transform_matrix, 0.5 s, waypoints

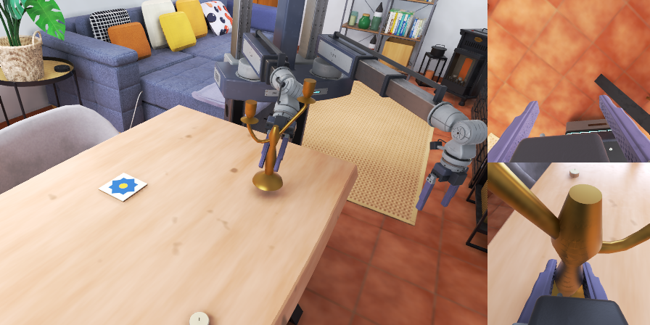R 646 -300 861, 63 -44 -64, -57 -82 0, 31. L 793 170 776, 0 0 -100, 0 -100 0, 80. Camera 1369 -617 1380, -79 27 -55, 27 96 8
right matrix: 0.526 -0.571 0.630 0.646 -0.368 -0.821 -0.437 -0.300 0.767 -0.002 -0.642 0.861; gripper: 0.031
left matrix: 1.000 0.000 -0.001 0.793 0.000 -1.000 0.001 0.170 -0.001 -0.001 -1.000 0.776; gripper: 0.080

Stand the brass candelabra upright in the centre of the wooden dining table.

right matrix: 0.524 -0.577 0.627 0.720 -0.372 -0.817 -0.441 -0.476 0.766 -0.003 -0.642 0.861; gripper: 0.000
left matrix: 1.000 0.000 -0.001 0.793 0.000 -1.000 0.001 0.170 -0.001 -0.001 -1.000 0.774
